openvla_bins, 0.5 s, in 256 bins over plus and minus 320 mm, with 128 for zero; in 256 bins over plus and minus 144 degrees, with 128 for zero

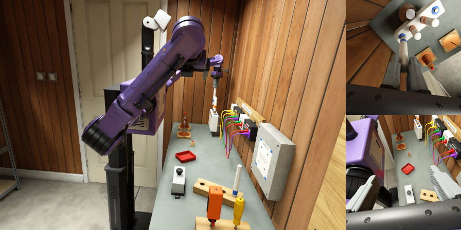R 57 -141 659, 10 21 97, 99 8 -12, 94. L 361 -245 1619, -5 95 30, -80 14 -58, 17. Base. Camera 642, 5 -95 -30

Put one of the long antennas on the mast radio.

128 128 128 128 128 128 255 128 129 128 128 128 128 0 128 128 128
